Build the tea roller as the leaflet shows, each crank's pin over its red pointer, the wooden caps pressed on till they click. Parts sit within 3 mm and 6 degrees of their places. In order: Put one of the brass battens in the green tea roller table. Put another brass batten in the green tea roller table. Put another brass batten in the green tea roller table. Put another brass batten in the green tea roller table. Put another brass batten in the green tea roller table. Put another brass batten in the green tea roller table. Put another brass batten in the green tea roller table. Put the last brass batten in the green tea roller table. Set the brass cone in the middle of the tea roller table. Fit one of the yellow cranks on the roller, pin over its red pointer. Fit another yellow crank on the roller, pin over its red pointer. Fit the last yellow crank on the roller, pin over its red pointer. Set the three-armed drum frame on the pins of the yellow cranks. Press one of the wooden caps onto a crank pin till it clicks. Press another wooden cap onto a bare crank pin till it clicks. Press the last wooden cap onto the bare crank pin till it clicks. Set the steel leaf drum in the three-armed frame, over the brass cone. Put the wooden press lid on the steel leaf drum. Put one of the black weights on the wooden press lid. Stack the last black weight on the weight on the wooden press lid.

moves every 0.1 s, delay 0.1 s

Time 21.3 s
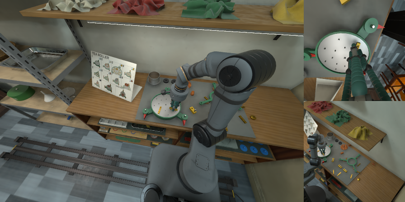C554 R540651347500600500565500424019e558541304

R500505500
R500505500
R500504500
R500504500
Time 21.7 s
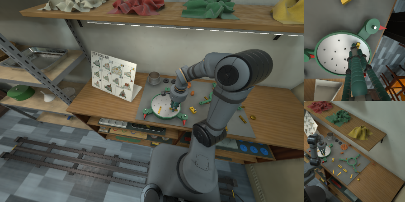C554 R540654347501600501566500424019e557541305

R500503500
hold
hold
R500500500500500500510
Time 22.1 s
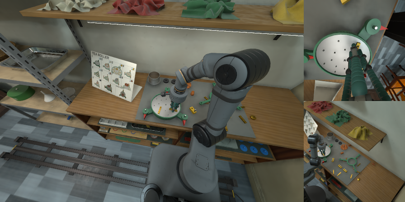C554 R540655347501600501566500425019e557542306

R500500500500500500508
hold
hold
hold
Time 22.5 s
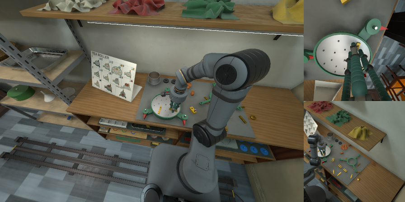C554 R540655347501600501566500425027e557542306

hold
R500492500
R502483499
R511480494500503500500
R523483488499506500503
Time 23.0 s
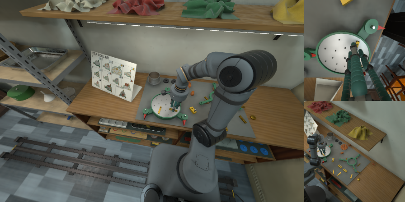C554 R541650347501600501565500424027e558541303

R537491482499508500500
R546500478500511500500
R549504476500512500500e528499474
R550504476500512500500e530499476
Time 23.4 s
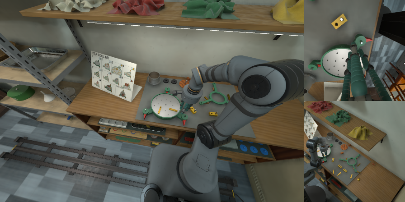C554 R557647338500600501554500416030e567540292

R551504476499512500500e529500477
R550504476499512500500e526501477
R550504475500512499500e524501477
R550503475500512499500e520500478
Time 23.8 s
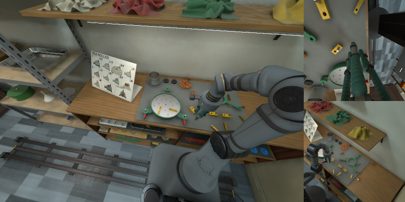C554 R579649328500600500538500407030e579540282

R550503476500512500500
R549504478500512500500
R541504480499510499500
R532505484499508499500
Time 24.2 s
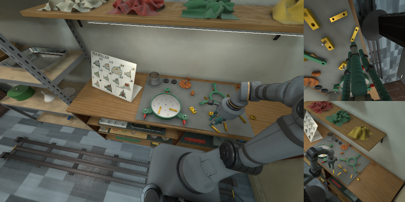C554 R600651318499600501521501402030e587540274

R520508491500505499500
R510511496
R503510498
R501506500
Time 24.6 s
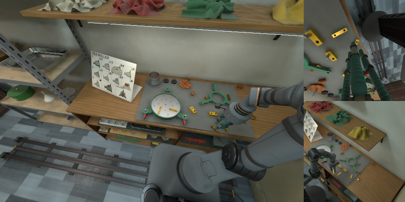C554 R608655314500600500515500401030e590540274

R500502500
hold
hold
R500507501
R500513501e507504508
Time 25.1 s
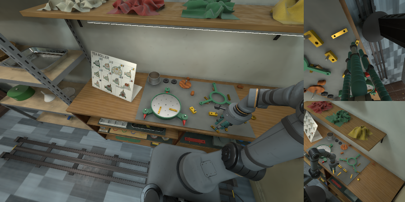C554 R608655314500600500515500401030e591541275

R500515501500501500500e508505508
R500513500e506505508
R499509500500500500500e504503505
R500505500e503502502
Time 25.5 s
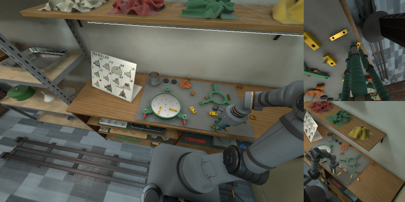C554 R608661314500600500514500401030e594542279

hold
R500500500
hold
R500500500500500500479
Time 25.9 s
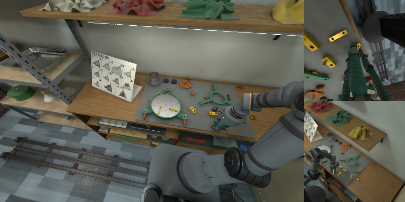C554 R608663314500600500515500401030e594543279

R500500500
hold
hold
hold
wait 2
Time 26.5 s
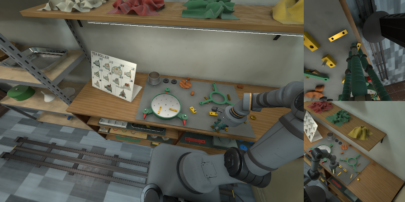C554 R608663314500600500515500401021e594543279

hold
hold
hold
hold
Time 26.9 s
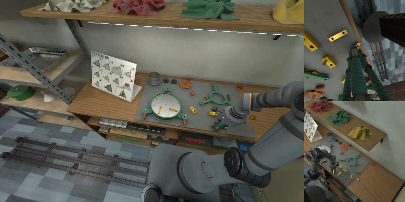C554 R608663314500600500515500401019e594543279

hold
R500492500
R499483500
R496474501
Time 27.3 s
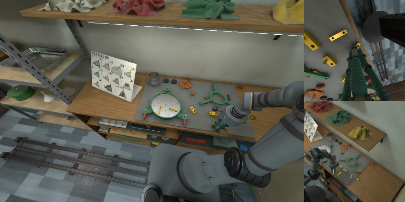C554 R608660314500600500515500401019e594543278

R490468503500501500500
R477469508500502500500
R464475512499503501500
R457486515499503501500
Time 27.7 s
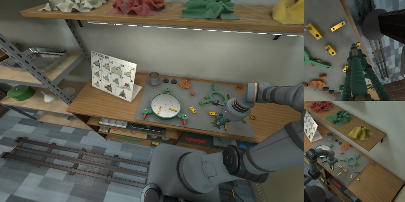C554 R601648317501600501513501401019e589540270

R453495517499503500500
R451499516499504500500
R451500516500504501500
R452500516500504501500
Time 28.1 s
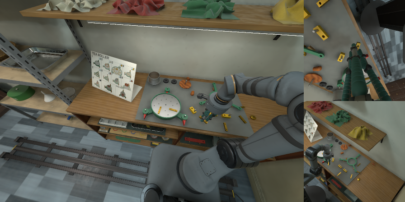C554 R581645323502600500507500400019e584540273

R452500516500504501500
R451500517501504501500
R452500516501504501500
R452500516500503501500
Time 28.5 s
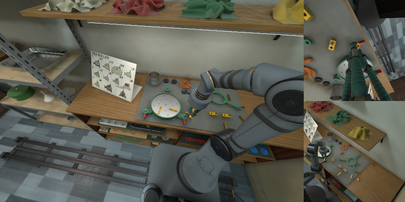C554 R560645331501600500501500400019e578540283

R452500517500503501500
R452500517500504501500
R454500515500504501500
R462504512501503501500e479507520
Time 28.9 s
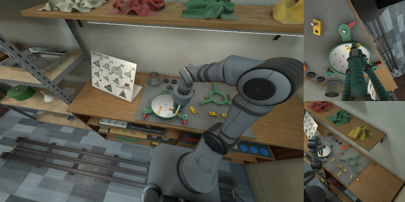C554 R539645338501600499496499400019e567541294

R472509510501502501500
R485512505
R494513503
R499510501
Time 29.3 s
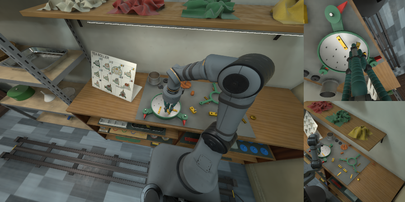C554 R528649341501600500493500400019e559543302

R501505500
hold
hold
hold
R500501500
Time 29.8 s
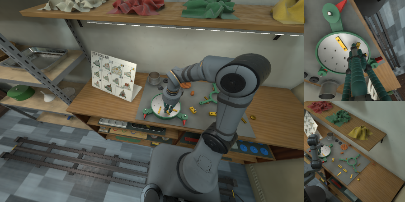C554 R528651341500600500493500400019e558544303

R500502500
R500503500500501500500
R500503500
R500503500
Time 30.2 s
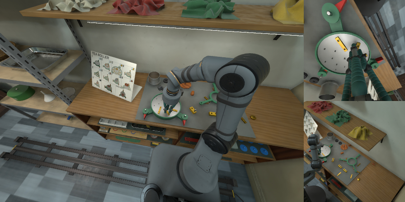C554 R528652341500600500492500400019e558544303

R500504500
R500505500
R500505500
R500503500
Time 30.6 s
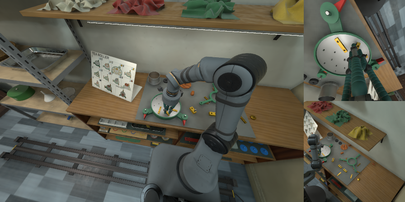C554 R528654341500600500492500400019e557544304

R500502500
hold
hold
hold
R500500500500500500510
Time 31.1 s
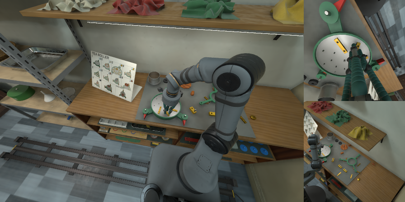C554 R528655341500600500492500400019e557544305

R500500500500500500507
hold
hold
hold
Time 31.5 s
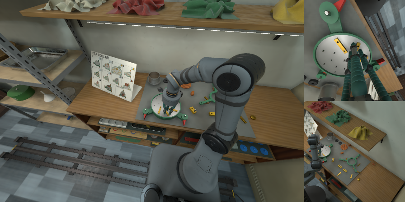C554 R528655341500600500492500400026e557544305

hold
R500493500
R502484500
R510479499
R522480498500501500504
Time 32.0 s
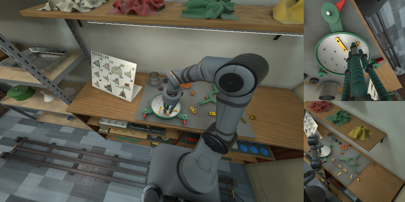C554 R529652341500600500492500400026e558544303

R537488498
R548497497499502500500
R551501496
R552501496500502499500
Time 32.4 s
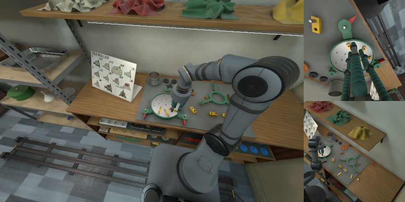C554 R543646341500600500490500400030e568541296

R551500496500502499500
R551500497500502499500
R552501497500502499500
R552501496500502499500
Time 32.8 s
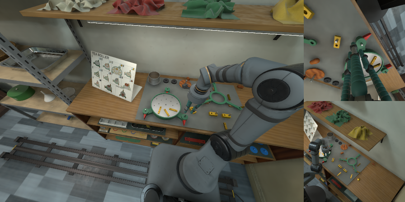C554 R566646339500600500488500401030e577541290

R552501496500503499500
R552501497
R552500497500502499500
R552500497500502499500
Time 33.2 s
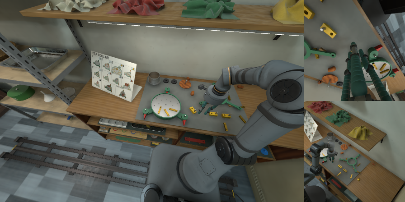C554 R588647337500600500484500401030e584541288

R552500497501502499500
R552501497501502499500
R551501497500502499500e524508502
R552500497500502499500
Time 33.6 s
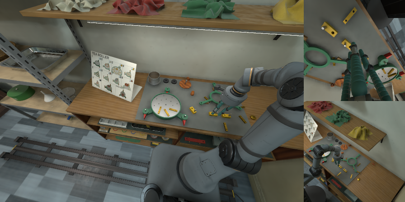C554 R611647336500600500481500402030e593543288

R552500496500502499500
R552501496500502499500
R552501497500502499500
R552500497501503499500
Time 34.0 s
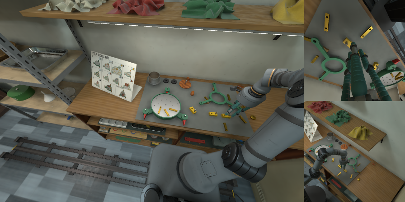C554 R634647334500600500478499402030e604548290

R551500497
R550502497500502499500
R539509498
R527515499500501499500
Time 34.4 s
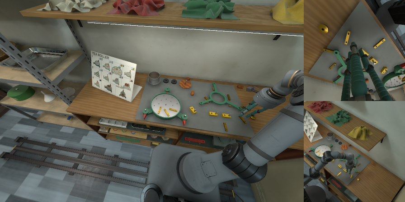C554 R656648332500600500475500403030e617554294

R514516499
R505514500
R501510500
R500505500
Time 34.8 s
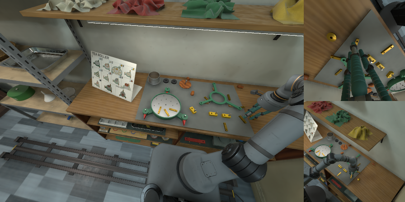C554 R664654332500600500474500403030e623559296

R500502500
hold
hold
R499506499
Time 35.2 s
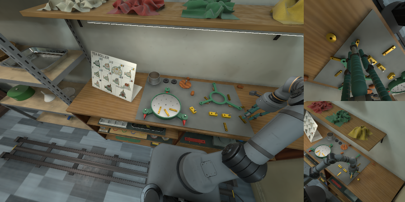C554 R664656332500600500474500403030e623559296

R499512498
R500515499
R501514500
R500510500
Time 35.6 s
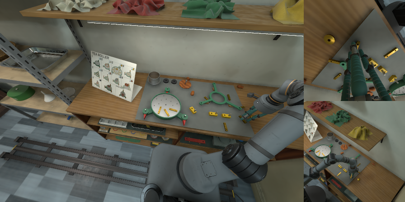C554 R664661331500600500474500403030e624560296

R500505500
hold
hold
R500500500500500500479
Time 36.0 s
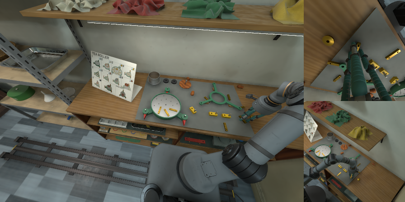C554 R664663331500600500474500403030e624561297

hold
hold
hold
hold
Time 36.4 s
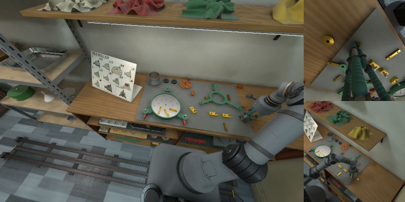C554 R664663331500600500474500403020e624561297

hold
hold
hold
hold
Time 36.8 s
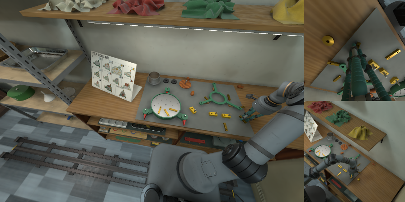C554 R664663331500600500474500403019e624561297

hold
R500491500
R499482500
R495472501
R488467504
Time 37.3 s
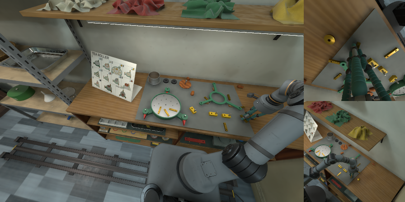C554 R664659331500600500474500403019e623560296

R472473510500499500500e480486495
R457484514500498501500
R449493516500498501500
R447498517500498501500
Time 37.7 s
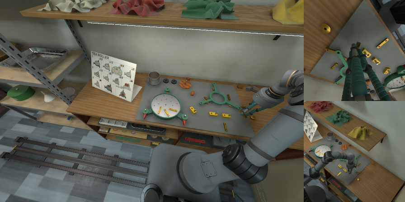C554 R652648335501600500476501403019e615554294

R447500518499498500500
R447500518499498500500
R448500517500497501500
R448499517
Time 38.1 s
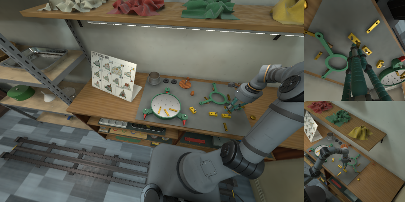C554 R630648343501600500478500402019e602549296

R448499517500498501500
R447500517500498501500
R447500517500498501500
R447499517500498500500
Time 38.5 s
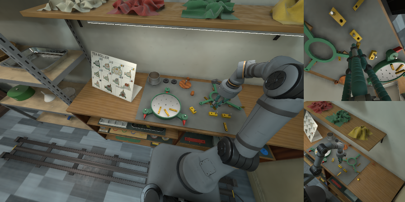C554 R607648350501600500482500402019e592546300

R448499517500497500500
R448500517e479503514
R447500517500498501500e479504515
R447499517500498501500e477504516
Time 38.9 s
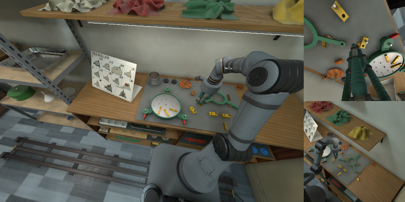C554 R584647358501600500485500401019e582546305

R447500517500498501500
R448500517500497500500
R448499517
R448500517501498501500
